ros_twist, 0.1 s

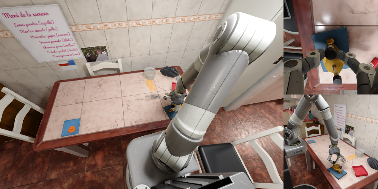R 377 -223 114, 0 0 -100, 99 -14 0, 22, tips 0 -24 175, 30 119 162, 0 21 178, -30 119 162. Base. Camera 10 137 902, 56 -15 -82, -27 -96 0

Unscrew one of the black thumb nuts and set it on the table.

twist: {linear: {x: 0.009, y: -0.001, z: 0.008}, angular: {x: -0.01, y: 0.00, z: 2.05}}
gripper: {position: 0.007}
thumb: {thumb_x: 0.000, thumb_y: 0.000, thumb_z: 0.000}
index: {index_x: 0.000, index_y: -0.012, index_z: 0.011}
middle: {middle_x: 0.000, middle_y: -0.009, middle_z: -0.004}
ring: {ring_x: 0.000, ring_y: -0.024, ring_z: 0.017}
cmd_vel: {linear: {x: 0.000, y: 0.000}, angular: {z: 0.00}}
